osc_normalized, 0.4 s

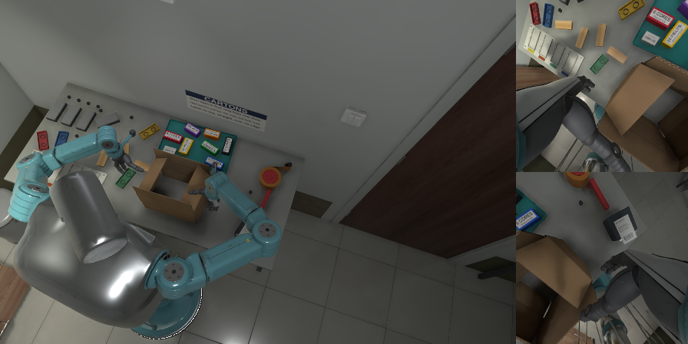R 364 -112 297, -21 72 -67, 5 -67 -74, 90, tips 16 -5 124, 21 98 125, 4 102 125. L 343 178 297, -15 -73 -66, 0 -67 74, 96, tips 15 36 106, 21 -130 107, 4 -130 108. Base. Camera -52 -441 1758, 40 11 -91, 43 -90 8

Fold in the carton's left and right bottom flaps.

[-0.018, 0.023, 0.176, 0.000, -0.154, 0.421, -0.07, 0.001, 0.092, 0.002, -0.001, -0.090, 0.002, 0.000, -0.088, 0.000, 0.017, -0.018, 0.158, 0.022, -0.238, -0.401, -1.00, 0.000, 0.000, 0.000, 0.000, 0.000, 0.000, 0.000, 0.000, 0.000, 0.000, 0.000, 0.000]
